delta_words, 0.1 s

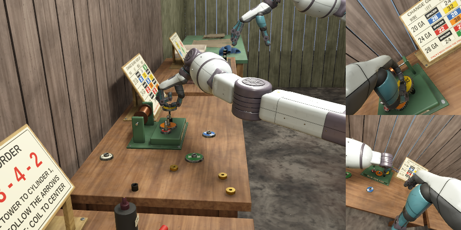R 330 251 1593, 0 100 0, -95 0 32, 119, tips 21 -14 152, 30 130 154, 6 130 155. L -35 520 1538, -5 100 1, 99 5 -14, 3, tips 25 -42 133, 29 -76 136, 9 -56 79. Camera 1483, -1 34 94, 100 4 0

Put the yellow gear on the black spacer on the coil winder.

R right 0 L right 1 down 2 tipaway 0 close 3t503479489i502520488m500501501
